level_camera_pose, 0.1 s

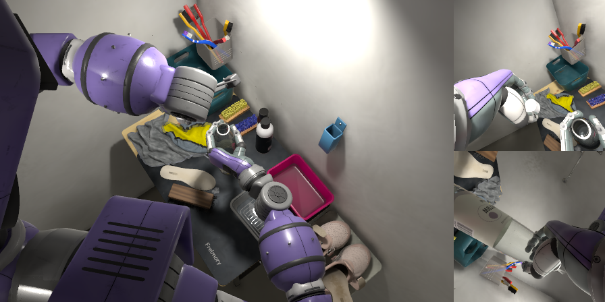R -41 707 407, 2 4 100, -100 0 2, 14, tips 15 31 122, 21 66 123, 4 55 123, -12 56 120. L -130 607 390, 0 100 0, 62 0 -79, 23, tips 16 -28 124, 25 -65 125, 7 -66 125, -10 -43 56. Camera 957, -5 90 44, 100 5 0
R490677352502504600400500502014t500500500i500500500m500500500r500500500 L467652347500600500562500421023t500500500i500500500m500500500r500500500

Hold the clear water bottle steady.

R478678352478505597402500478001t503529488i499484496m500491496r500499499 L467652347500600500562500421007t504464484i496519493m499518492
